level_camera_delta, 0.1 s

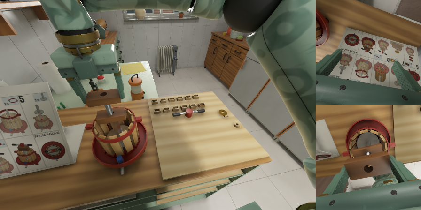R -145 196 244, 0 100 0, 97 0 22, 83. L -421 177 103, -5 99 16, -96 0 -27, 110. Base. Head -16 43. Camera 1319, 0 69 73, 100 0 0

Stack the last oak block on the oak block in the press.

R500505499500500500490 L500500500 B500500500
